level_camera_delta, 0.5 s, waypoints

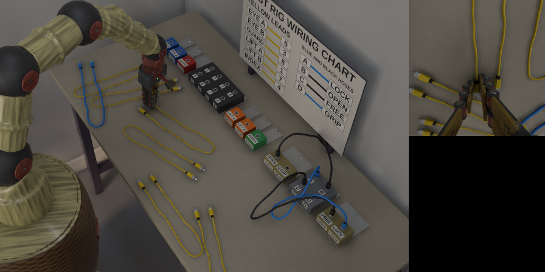R -176 1477 1354, -10 99 9, -63 1 -77, 13. Base. Camera 1502, 1 78 63, 100 -1 0

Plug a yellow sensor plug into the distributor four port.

R499473499500500500488 B501500500
